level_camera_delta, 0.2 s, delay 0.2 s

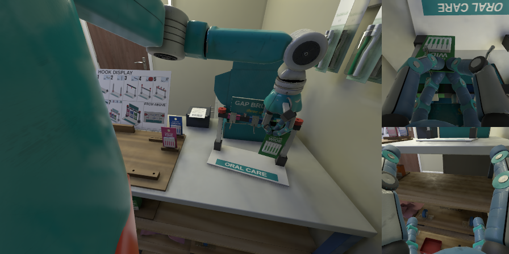R 223 412 -20, -7 -5 100, 68 73 9, 126, tips 0 -73 123, 72 0 123, 0 72 123, -72 0 123. L 243 220 359, 8 99 14, -92 13 -37, 8, tips 0 11 122, 11 0 122, 0 -10 123, -10 0 123. Base. Head 57 30. Camera 1227, 0 50 86, 100 0 0

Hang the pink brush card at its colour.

R500500500i500500500m500500500 L501493499500500500506t500502501i502500501m500496501r497500501 B500500500 E499500
